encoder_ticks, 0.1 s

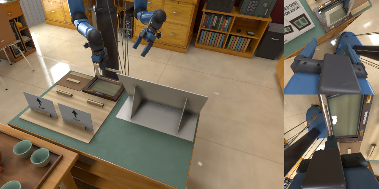R joints -10 4 96 10 -109 -39, 417 -115 134, -18 14 -97, 77 -60 -23, 1. L joints 3 -6 117 34 -103 -70, 415 108 222, 11 -55 -83, -98 -20 0, 94. Torso joints 787. Base. Camera 1388 -207 772, -70 26 -66, 30 95 5
1930,2097,3141,2167,810,1605,1,2078,1985,3378,2440,876,1246,94,787,0,0,2048

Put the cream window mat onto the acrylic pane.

1930,2097,3140,2168,810,1606,30,2078,1985,3378,2440,876,1246,94,787,0,0,2048
